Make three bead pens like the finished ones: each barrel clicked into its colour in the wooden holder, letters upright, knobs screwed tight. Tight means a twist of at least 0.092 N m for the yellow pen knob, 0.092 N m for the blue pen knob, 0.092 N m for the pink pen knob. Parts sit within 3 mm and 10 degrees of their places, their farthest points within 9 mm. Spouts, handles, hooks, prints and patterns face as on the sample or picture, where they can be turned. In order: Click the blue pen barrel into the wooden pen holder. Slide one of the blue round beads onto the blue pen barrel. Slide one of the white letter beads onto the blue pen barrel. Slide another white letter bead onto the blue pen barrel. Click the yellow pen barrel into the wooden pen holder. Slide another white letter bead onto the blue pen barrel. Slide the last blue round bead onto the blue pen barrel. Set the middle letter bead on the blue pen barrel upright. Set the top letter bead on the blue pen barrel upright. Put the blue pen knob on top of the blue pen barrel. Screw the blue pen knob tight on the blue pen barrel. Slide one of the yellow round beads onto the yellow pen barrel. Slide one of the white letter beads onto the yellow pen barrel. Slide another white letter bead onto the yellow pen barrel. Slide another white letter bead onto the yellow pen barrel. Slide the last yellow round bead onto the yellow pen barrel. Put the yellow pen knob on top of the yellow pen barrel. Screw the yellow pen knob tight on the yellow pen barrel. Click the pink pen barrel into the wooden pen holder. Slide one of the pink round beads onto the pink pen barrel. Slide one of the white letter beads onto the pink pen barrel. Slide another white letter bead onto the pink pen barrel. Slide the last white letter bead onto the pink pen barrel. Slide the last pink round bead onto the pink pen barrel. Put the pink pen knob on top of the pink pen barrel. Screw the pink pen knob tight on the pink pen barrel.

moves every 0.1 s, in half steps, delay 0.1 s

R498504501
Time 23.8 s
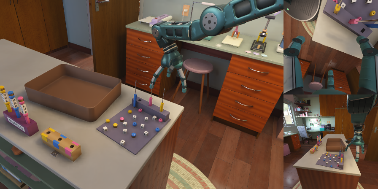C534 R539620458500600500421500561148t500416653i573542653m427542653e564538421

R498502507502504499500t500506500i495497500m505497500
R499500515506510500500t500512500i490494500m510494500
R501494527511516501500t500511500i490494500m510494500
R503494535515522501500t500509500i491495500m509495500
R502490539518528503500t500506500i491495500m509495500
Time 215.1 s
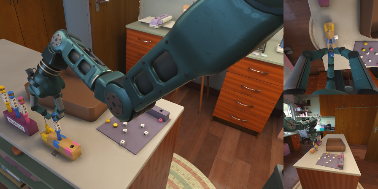C534 R435610381500600501590500543015t500484653i514508653m487508653e498561342

R499504498500526500500t500503499i496498498m504498498
R499504498500564500500t500506497i492495496m507496495
R500504500500596500500t500507497i492495496m507496495
R500504500500612500500t500506497i493496496m506497496
R500502500501608502500i494496497m505497498
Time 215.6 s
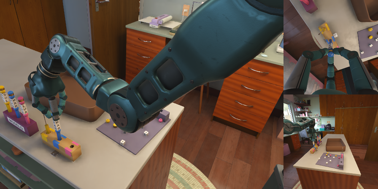C534 R435610381501600500598499482013t500485652i514508652m488507652e501566335

R500502500501568502500m505497497
R499500498501528502500i493496496m507496496
Rt500507497i493495496
R498502501i492495496m507495496
hold
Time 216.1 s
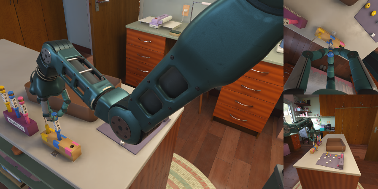C534 R435610381500600500588500453013t500485652i513507652m488507652e501568332

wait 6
Rt500508496i493494496
Ri493494496
Ri493494496m506495496
Rt500506497i495495497m505496497
Rt500502499i498498499m502499499
Rt500499500i501500500m499500500
Rt500499500i501501500m499501500
Rt500498500i502501500m498501500
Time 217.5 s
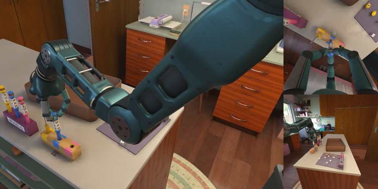C534 R435610381500600500588500453015t500483653i514508652m487507652e501567332

Rt500498500i502501500m498501500
Rt500496500i503502500m497502500
Rm497502500
Rm497502500
hold
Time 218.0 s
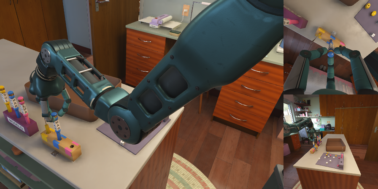C534 R435610381500600500588500453023t500480653i517510652m484509652e501567332

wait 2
R500500500t500501500
R500500500500498500500
R500500500500492500500
R500500500500478500500
R502502499499442498500
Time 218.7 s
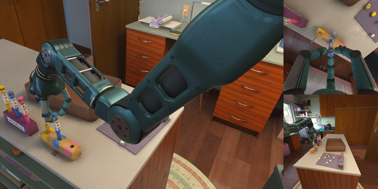C534 R435609381500600500589500455024t500480652i518510652m482510652e501567332

R500502500499414498500
R499502503500434500500
hold
hold
hold
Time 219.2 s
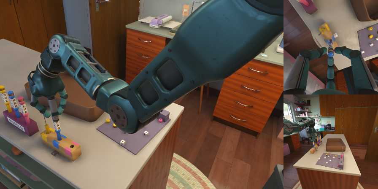C534 R435609381500600500600500501024t500480652i518510652m482510652e500565337

R502502499500458500500t500503500i498499500m502499500
R500502500500420500500t500505500i496498500m503498500
R499504503500430500500t500505500
R499506503498464501500t500505500i496498500m504498500
R500504500498498501500t500500499i496497500m504498500
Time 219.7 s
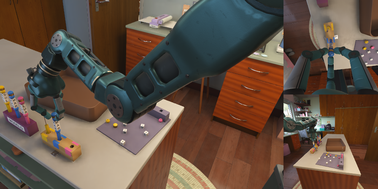C534 R435609381500600501592499539018t500484653i515509653m484509652e498561341

R502502499500526500500t500499500i500500499
R501504497502564499500t500503499i498499499m501499499
R499504498500596500500t500508497i494496496m505497497
R500502500500612500500t500511496i489494495m508495495
R500502500501606502500t500510495i487492493m509494494
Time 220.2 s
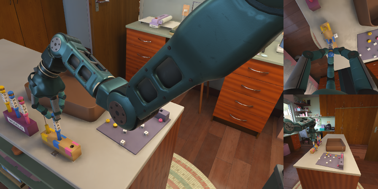C534 R435610381501600500600499492014t500486652i514508652m488507652e501566335

R500502500501568502500m509495495
R500500500501528502500
Rt500509496i488493494
hold
hold
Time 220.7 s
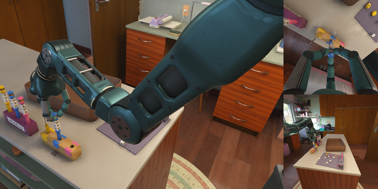C534 R435610381500600500589500454013t500486652i513508652m487507651e501568332

hold
hold
R502500499
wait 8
Ri489492493
Ri489492493
Rt500507497i492494496m507496497
Rt500503499i497498499m502499499
Rt500499500i501500500m499500500
Rt500499500i501501500
Rt500498500i502501500m499501500
Ri502501500m498501500
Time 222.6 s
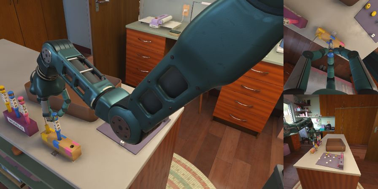C534 R436610381500600500589500454016t500484653i514508653m486508652e501568332

Rt500495499i503502500m496502500
R500502500499500498500
Ri502501500
Rt500499500
hold
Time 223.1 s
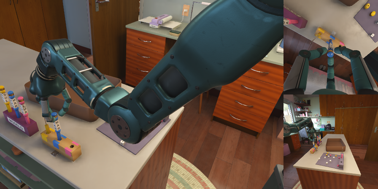C534 R436610381500600500589500453025t500479652i518510653m483510652e501567332

hold
Rm499500501
hold
hold
R498504501
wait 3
R500500500t500501500m501500500
R500498500
R500498500500492500500
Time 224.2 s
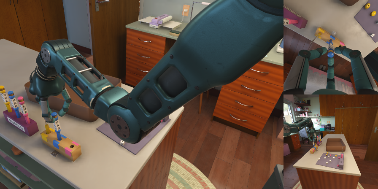C534 R435610381500600500589500453025t500479652i518510653m482511653e501567332

R500500500500478500500
R500502500500442500500
R500502500500414500500
R501502502501436502500
R500502500501474502500
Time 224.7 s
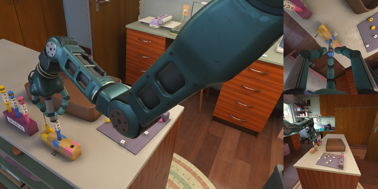C534 R435609381500600500600500496025t500480652i518510653m482510653e500565337

R500502500
hold
R500502500500494500500t500502500i497498500m503498500
R500504500499458498500t500504500i495497500m505497500
R500504500499424498500t500505500m505497500
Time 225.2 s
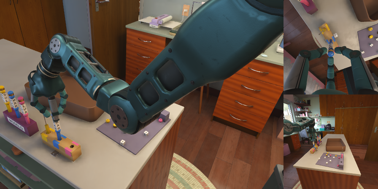C534 R435609381500600501600500502024t500480652i518510653m483510653e500565337

R499504503500432500500t500505500i495497499m505497499
R499504503498464501500t500502500i499500499m505497499
R500504500498498501500i498499499m502499499
R499504498500526500500t500505497i492495496m508496496
R500504500500564500500t500510495i486492493m513493493
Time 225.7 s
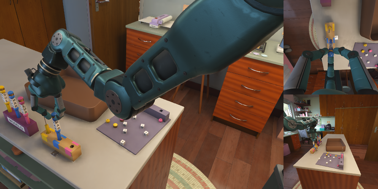C534 R435610381500600500592500539015t500484653i514508653m488507653e498562341

R500504500500596500500t500512494i484491491m515491491
R500502500500612500500
R499502498502606499500
R498502501503568501500
R498500501501528502500
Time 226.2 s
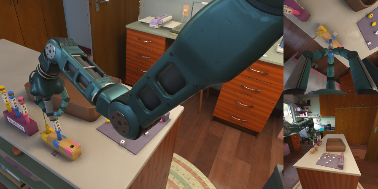C534 R435610381501600500591499459012t500486652i513508652m489506652e501567332

hold
hold
hold
hold
hold
R502500499
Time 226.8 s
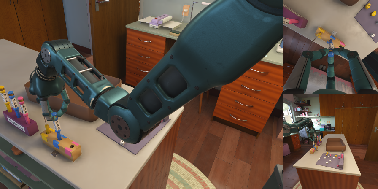C534 R435610381500600500589500454012t500486652i513508652m489506652e501567332

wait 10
Rt500508496i488493494m511494494
Rt500503499i496498498m504498498
Rt500499500i501500500m499500500
Rt500499500m499501500
Rt500498500i501501500m499501500
Rt500498499i502501499m498501499
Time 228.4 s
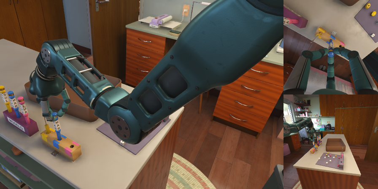C534 R435610381500600500589500454015t500484652i515509653m487507653e501567332

Rt500496499i504502499m495503499
Rt500496500i503502500m495503500
R500502500
hold
hold
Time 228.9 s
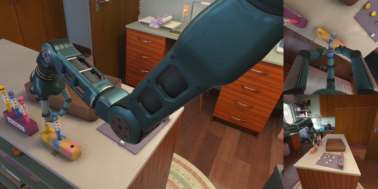C534 R435609381500600500589500454026t500479652i518511653m482510652e501567332

hold
hold
hold
R500504500
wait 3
R500502500500492500500t500497500i502501500m498501500
R500504500500482500500
R498504501500472500500i502501500m498501500
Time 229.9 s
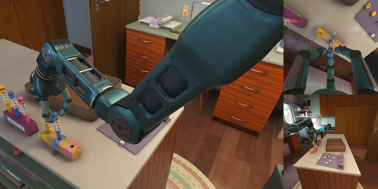C534 R436610381500600500590500457028t500477652i519511653m481511652e501567333

R498504501500466500500
R500502500500464500500
R500502500500462500500
R500504500500462500500
R500504500500462500500
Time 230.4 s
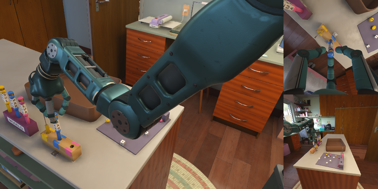C534 R435610381500600500599500487031t500476652i520512653m480512652e501566336

R500504500500462500500
R500504500500462500500
R500504500500462500500
R500508500498464501500
R501522502500474500500
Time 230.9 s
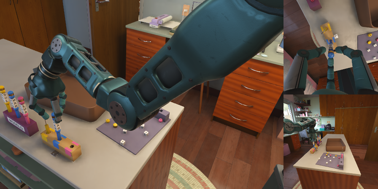C534 R435611381500600501598500519031t500476652i520512653m480512652e500564339

R501542502499486498500
R500560500
R500566500
R500564500
R500554500
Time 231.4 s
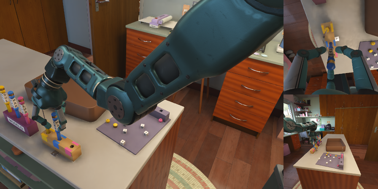C534 R435623381501600500595499531031t500476652i520512653m480512652e498562341

R500536500
R500522500
hold
R500506500
hold
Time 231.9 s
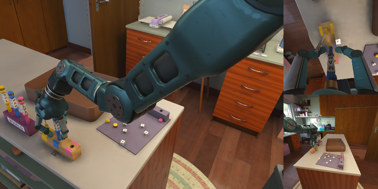C534 R435630381501600500595500531031t500476652i520512653m480512652e498562341

hold
hold
Rt500504500i495497500m504498500
hold
Rt500504500i495497500m504498500
Rt500504500i495497499m504498500
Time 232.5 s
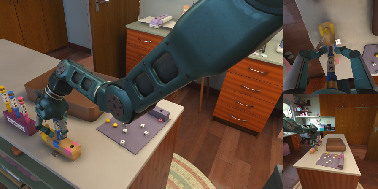C534 R436630381500600500595500531024t500479652i517510653m482510652e498562341

Rt500504500i495497499m504498500
Rt500504500i496497500m504498500
Rt500504500i496498500m504498500
Rt500504500i501500500m504498500
Rt500504501m504497500
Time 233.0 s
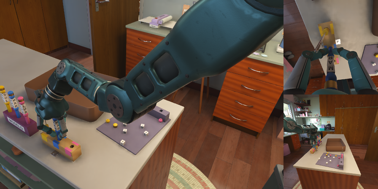C534 R436630381500600500595500531011t500486652i512507653m488507653e498562341

Rt500499500m504497500
R500502500m502499500
Rt500509495i489493494m511494493
Rt500517492i480488488m519489487
Rt500515493i482490489m517490488
R498504501t500516492i480489487m519489486
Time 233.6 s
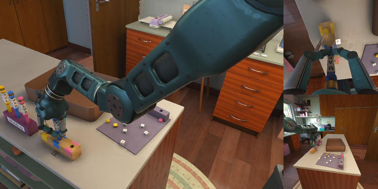C534 R436630381501600500595500531007t500488652i511506652m492505652e498562341

R498510501
R498512501501496502500
R498512501500492500500t500517490i478488485m522488484
R499512503500486500500t500520489i475486483m524486482
R498512501500482500500t500522487i473485480m526485479
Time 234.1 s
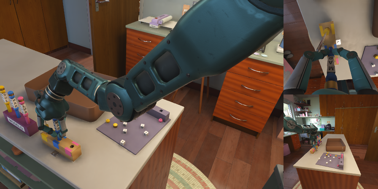C534 R435630381500600500594500535006t500488651i511506651m492505652e498561341

R500512500500482500500
R500512500499486498500
R498512501499490498500i473485480
hold
hold
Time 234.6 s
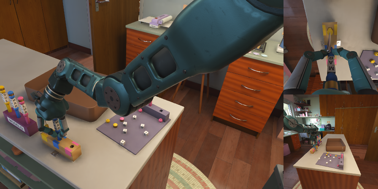C534 R435631381500600500589500546006t500489651i511506651m492505651e496559344

R500506500
R500504500
R500504500
hold
hold
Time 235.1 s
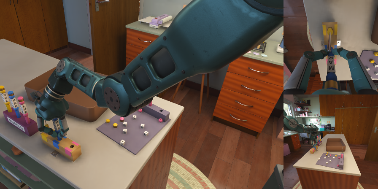C534 R435630381500600500589500546006t500488651i511506651m492505651e496560343

Rt500511494i485492491m514492491
Rt500501500i499500500m501500500
Rt500499500i501500500m499500500
Rt500499500i501501500m499501500
Rt500498499i501501499m499501499
Rt500498499i502501499m498501499
Rt500491500i508505500m490506500
R498502501t500491501i509505501
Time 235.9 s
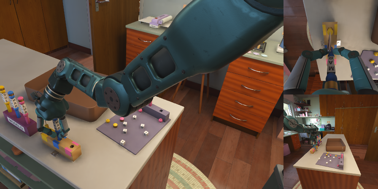C534 R436631381500600500589500546013t500485651i514508651m489506651e496560343

Ri506503501
hold
R500492500
R500474500
R500452500
